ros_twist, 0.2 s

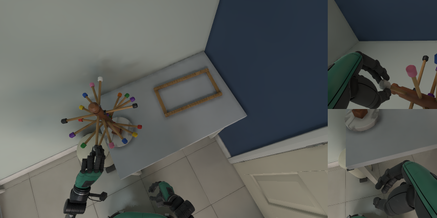R 408 -93 86, -31 62 -72, 94 7 -34, 14, tips 15 32 125, 24 61 126, 6 61 125, -10 40 66, -21 39 59. L 566 110 356, 99 11 -1, -8 70 -71, 14, tips 15 -32 124, 24 -60 125, 6 -61 125, -10 -42 57, -22 -41 52. Base. Camera 481 -156 1079, 34 3 -94, 6 -100 -1

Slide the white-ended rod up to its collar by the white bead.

right_twist: {linear: {x: 0.000, y: 0.000, z: 0.000}, angular: {x: 0.00, y: 0.00, z: 0.00}}
right_gripper: {position: 0.014}
right_thumb: {thumb_x: 0.000, thumb_y: 0.000, thumb_z: 0.000}
right_index: {index_x: 0.000, index_y: 0.000, index_z: 0.000}
right_middle: {middle_x: 0.000, middle_y: 0.000, middle_z: 0.000}
right_ring: {ring_x: 0.000, ring_y: 0.000, ring_z: 0.000}
right_little: {little_x: 0.000, little_y: 0.000, little_z: 0.000}
left_twist: {linear: {x: -0.006, y: 0.000, z: 0.001}, angular: {x: 0.00, y: 0.00, z: 0.00}}
left_gripper: {position: 0.000}
left_thumb: {thumb_x: 0.000, thumb_y: 0.000, thumb_z: 0.000}
left_index: {index_x: 0.000, index_y: 0.000, index_z: 0.000}
left_middle: {middle_x: 0.000, middle_y: 0.000, middle_z: 0.000}
left_ring: {ring_x: 0.000, ring_y: 0.000, ring_z: 0.000}
left_little: {little_x: 0.000, little_y: 0.000, little_z: 0.000}
cmd_vel: {linear: {x: 0.000, y: 0.000}, angular: {z: 0.00}}
